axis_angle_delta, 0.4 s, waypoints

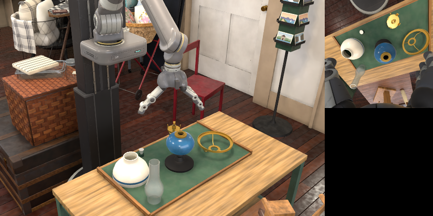R 604 -84 261, -1 0 -100, 41 91 -1, 152, tips 0 -120 156, 30 118 160, 0 118 160, -30 118 160. Camera 1496 -932 950, -65 59 -48, 66 75 2

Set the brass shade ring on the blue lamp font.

position: 4.7 13.0 -4.9; rotation: 0.05 -0.09 -0.99 6.2; thumb: 0.0 0.0 0.0; index: 0.0 0.0 0.0; middle: 0.0 0.0 0.0; ring: 0.0 0.0 0.0
